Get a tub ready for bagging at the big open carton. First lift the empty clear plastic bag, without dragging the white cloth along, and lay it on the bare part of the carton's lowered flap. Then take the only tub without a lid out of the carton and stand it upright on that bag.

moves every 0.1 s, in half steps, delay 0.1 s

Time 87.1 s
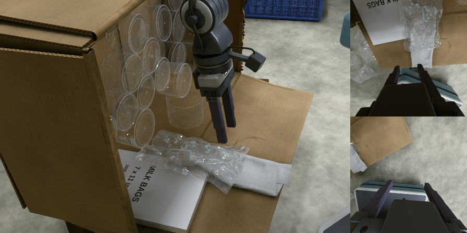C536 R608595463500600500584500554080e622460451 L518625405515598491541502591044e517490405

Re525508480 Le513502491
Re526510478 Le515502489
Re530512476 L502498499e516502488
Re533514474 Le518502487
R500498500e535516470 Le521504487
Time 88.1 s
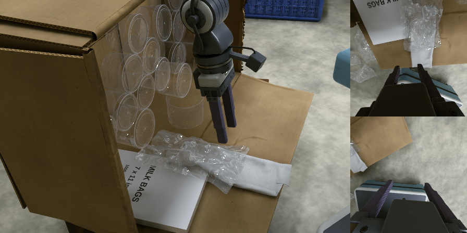C536 R608594463500600500584500554080e633465441 L518625405515599491541502591044e524491401

Re546538461 Le535512480
Re546540461 Le536514479
Re545542463 Le538516477
Re543544464 Le538518477
Re541546465 Le538520477
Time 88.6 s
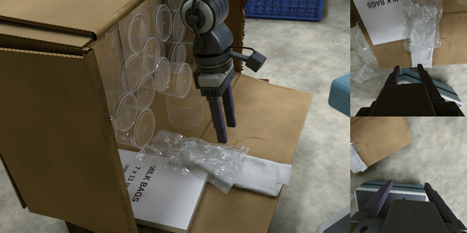C536 R608594463500600500584500554080e642473434 L518625405515599491541502591044e531493398

Re540548466 Le538520477
Re538550467 Le538522477
Re536552469 Le540524476
R501500502e535554470 Le540526476
Re533556471 Le540528476
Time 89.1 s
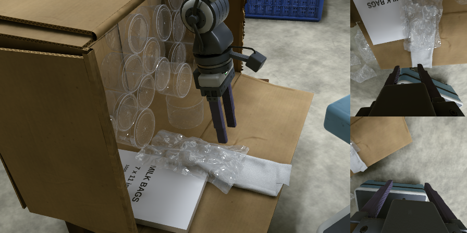C536 R608594463500600500584500554080e650482428 L518625405515598491541502591044e538497393

Re532556472 Le540530476
Re528556474 Le540532476
Re528556477 Le538534477
Re526558478 Le538534477
Re525558480 Le538536477
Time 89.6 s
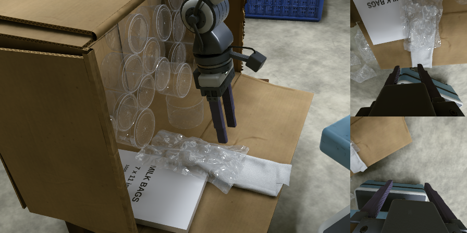C536 R608594463500600500584500554080e656493423 L518625405515598491541502591044e546503389

Re523558481 Le536538479
Re520558483 Le535540480
Re518558484 Le535540480
Re517558485 Le533542481
Re515558487 L500502500e533544481
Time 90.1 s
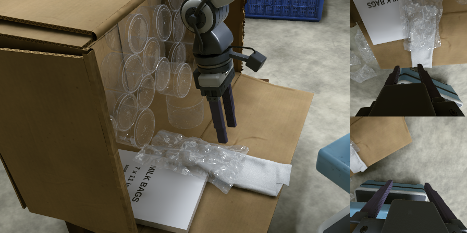C536 R608594463500600500584500554080e660504419 L518625405515598491541502591044e554510385

Re513556488 Le530542483
Re510550490 Le525538484
Re508542494 Le521534487
Re506536495 Le517530490
R500502500e505532496 Le514526492
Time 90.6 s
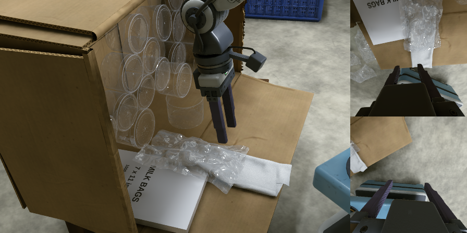C536 R608594463500600500584500554080e662514417 L518625405515598491541502591044e560518382

Re505528496 Le512524493
hold
Re503520498 Le508516494
hold
R500502500 L500502500
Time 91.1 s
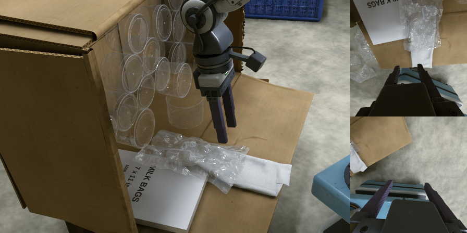C536 R608594463500600500584500554080e663519416 L518625405515598491541502591044e562522380

hold
hold
L488508514502498503500
L474518532506498508500
L452534560509500516500
L434546583512500523500
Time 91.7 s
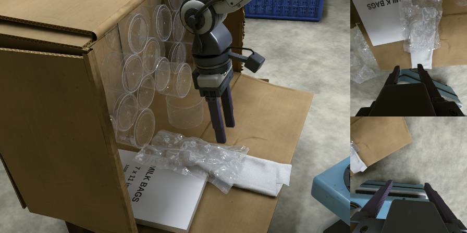C536 R608595463500600500584500554080e663520416 L517626406514599492540502591044e562523381

L421556602514500527500
L412560611517500530500
L408566614518500531500
L408570611518500534500
L415580597516500528500
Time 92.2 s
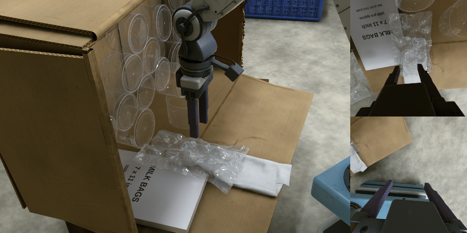C536 R608595463500600500584500554080e663520416 L502636424498600501540500592044e552528390

L423588581510500520500
L434600558
L443604541504500505500
L456596527
L467578516
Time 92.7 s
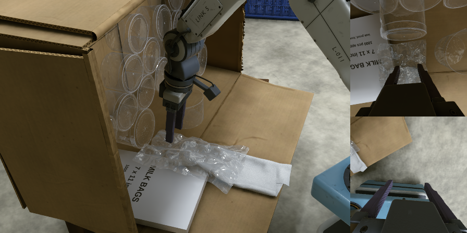C536 R608595463500600500584500554080e663520416 L487653439485599507540500592044e539540402

L480550510
L488528504
hold
hold
hold
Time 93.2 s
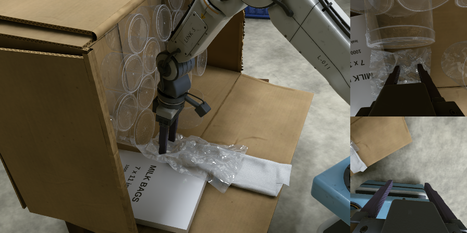C536 R608595463500600500584500554080e663520416 L483663441485599507540499592044e533547406

L500500500
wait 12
L500506500
L500510500
L500514500
L500500500
hold
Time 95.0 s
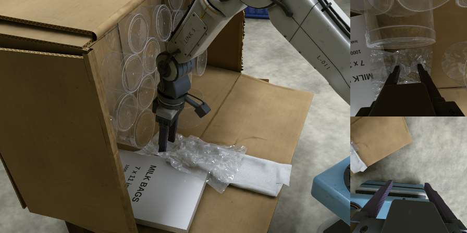C536 R608595463500600500584500554080e663520416 L483664441484599507540500592044e533547406

hold
hold
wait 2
L500502500
L500504500500500500490
hold
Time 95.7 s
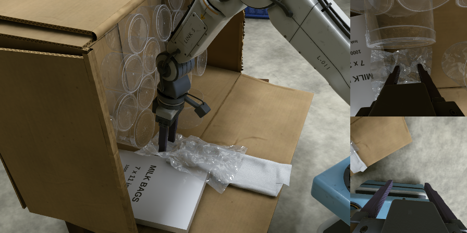C536 R608595463500600500584500554080e663520416 L483664441485599507540499592044e533547406

L500504500500502500490
L501504502500502500490
L501504502500502500490
L501504502500502500490
L502504499500502500492
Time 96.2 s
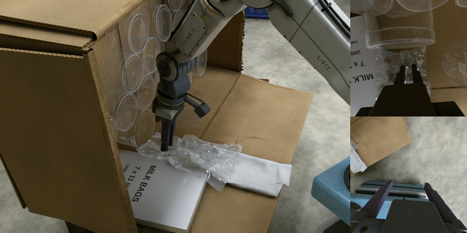C536 R608595463500600500584500554080e663520416 L483664441484599507541500591015e533547406

L502504499500502500493
L502504499500502500495
L500504500500504500500
L502502499
L503490500
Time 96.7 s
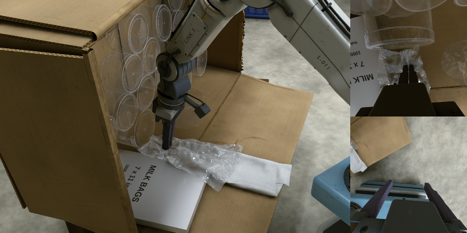C536 R608595463500600500584500554080e663520416 L483664441484598508542500591002e533547406

L506470498500502500500
L517434493500506500500
L528408487500510500500
L528420487
L520450493
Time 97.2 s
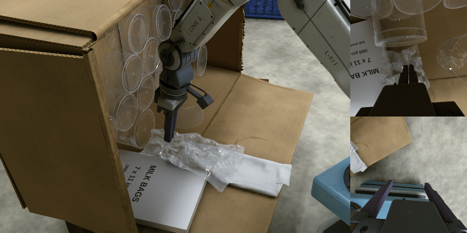C536 R608595463500600500584500554080e663520416 L485654440484598508546500589002e537542403

hold
hold
hold
hold
hold
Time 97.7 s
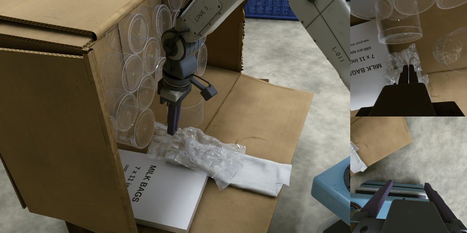C536 R608595463500600500584500554080e663520416 L487650440485598508547500588002e540538401

hold
hold
hold
hold
hold
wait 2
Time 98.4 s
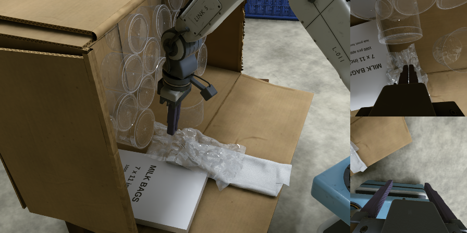C536 R608595463500600500584500554080e663520416 L487650440485598508547500588002e540538401

hold
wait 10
L510490500500506500500
L526478501499514498500
L547460503498526497500
L568446505495538496500
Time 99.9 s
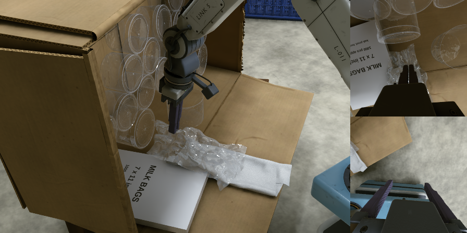C536 R608595463500600500584500554080e663520416 L489648440485598509550500586002e541537400

L582432507494546495500
L592426507493550493500
L594426506493552493500
L593428509493552493500
L593436516494552492500
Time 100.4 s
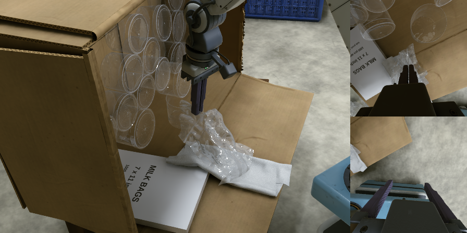C536 R608595463500600500584500554080e663520416 L505635441491599508574501567002e553530396

L591446523494552492500
L584460528493552493500
L575474532492552496500
L569484537493552498500
L564494540494552499500
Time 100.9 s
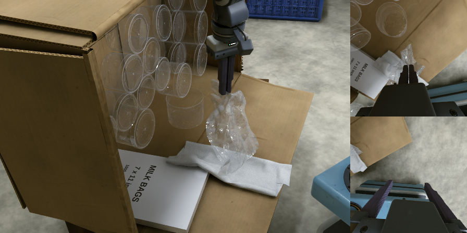C536 R608595463500600500584500554080e663520416 L521627446497600506592500538002e562526393

L560502545496552498500
L557508548496554498500
L556514550496554498500
L556516553497554500500
L554520554496552501500
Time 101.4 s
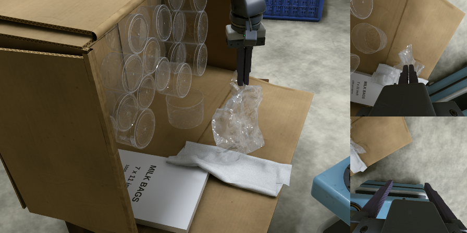C536 R608595463500600500584500554080e663520416 L533627455500600503600500504002e565527397

L554524557496552501500
L555534562496546498500
L555544569497540500500
L556560578499530498500
L558574584500522500500
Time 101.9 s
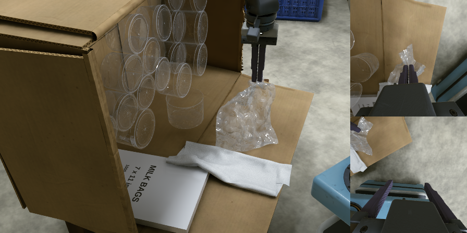C536 R608595463500600500584500554080e663520416 L543633467500600500596500472002e566531407

L558584589500516500500
L556588590502514499500
L550586585502512499500
L545582579502512499500
L538574566
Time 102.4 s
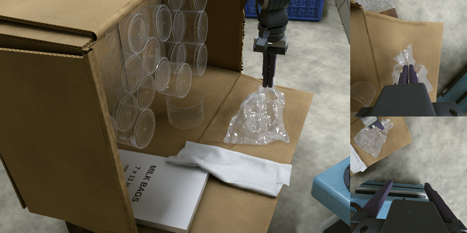C536 R608595463500600500584500554080e663520416 L553649483500600499592499462002e567542424

L532568558
L524560547
L518552539501500502540
L512536526501500502540
L506520515501500502526
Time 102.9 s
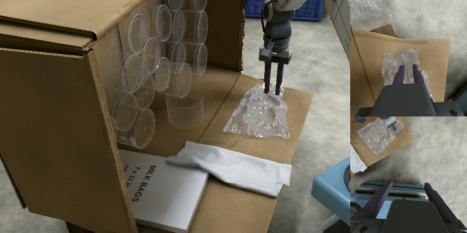C536 R608595463500600500584500554080e663520416 L559661494500600499591500459035e569554435

hold
L501502502502500499500
hold
hold
hold
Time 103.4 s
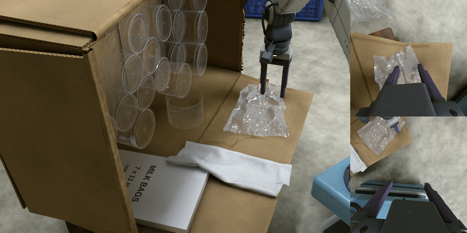C536 R608595463500600500584500554080e663520416 L559663495500600500591500459046e569556437

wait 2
L493480498
L485460493
L472426486
L458404479
L434398467
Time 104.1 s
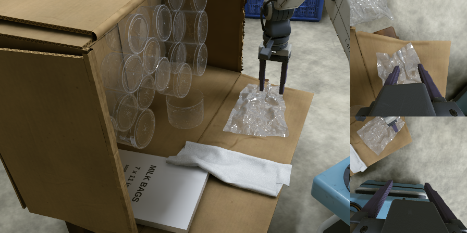C536 R608595463500600500584500554080e663520416 L558658494500600500591500459046e569553434

L410410454
L389438442
L376464435
L368484430498500501500
L365496430
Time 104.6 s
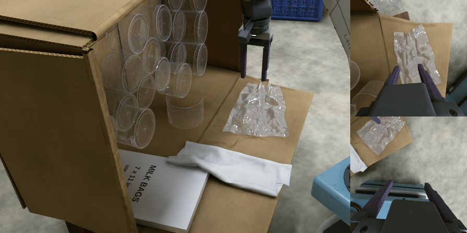C536 R608595463500600500584500554080e663520416 L541643485501600501591500460046e562544424

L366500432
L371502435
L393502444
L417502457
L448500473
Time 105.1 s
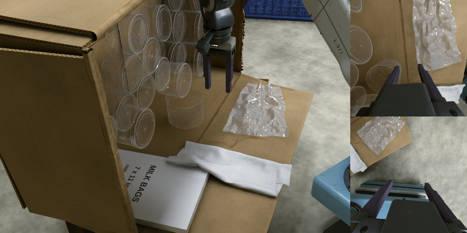C536 R608595463500600500584500554080e663520416 L516643473500600500591500460046e550544418

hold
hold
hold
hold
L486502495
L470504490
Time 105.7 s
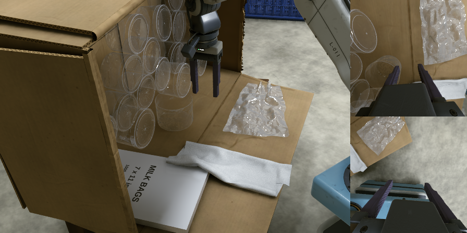C536 R608595463500600500584500554080e663520416 L509643469500600500591500460046e547544417

L446510480
L435520475
L445542478
L465562486
L484568495
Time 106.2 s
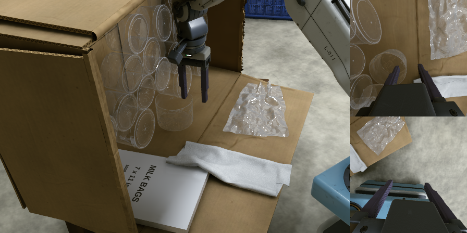C536 R608595463500600500584500554080e663520416 L501645466500600500591500460046e542547416

L496562498
L500540500
L500522500
hold
L500502500500500500460
